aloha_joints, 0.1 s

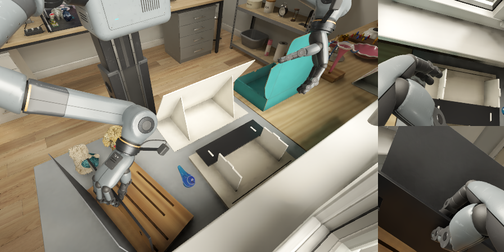R joints 54 66 -99 117 32 -101 163, 464 -340 144, 13 -23 -96, 15 -96 25, 0, tips 17 39 123, 24 55 125, 6 54 124, -13 53 121. L joints 45 76 -51 79 -67 66 -141, 571 259 323, -34 -70 -63, -77 -17 61, 96, tips 17 13 122, 29 -106 123, 6 -107 125, -18 -107 121. Torso joints 793. Base. Camera 755 -336 665, -51 45 -73, 66 75 0
[0.789, 1.327, -0.894, 1.373, -1.173, 1.148, -2.459, 1.00, 0.017, 0.013, 0.122, 0.029, -0.106, 0.123, 0.006, -0.107, 0.125, -0.018, -0.107, 0.121, 0.941, 1.146, -1.734, 2.036, 0.555, -1.765, 2.848, 0.00, 0.017, 0.039, 0.123, 0.024, 0.055, 0.125, 0.006, 0.054, 0.124, -0.013, 0.053, 0.121, 0.793, 0.000, 0.000, 0.000]

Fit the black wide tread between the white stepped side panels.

[0.788, 1.328, -0.894, 1.374, -1.172, 1.147, -2.460, 1.00, 0.017, 0.013, 0.122, 0.029, -0.107, 0.124, 0.006, -0.107, 0.125, -0.018, -0.107, 0.121, 0.979, 1.146, -1.727, 2.068, 0.584, -1.796, 2.756, 0.00, 0.023, 0.075, 0.101, 0.022, 0.029, 0.112, 0.006, 0.042, 0.118, -0.012, 0.046, 0.118, 0.793, 0.000, 0.000, 0.000]
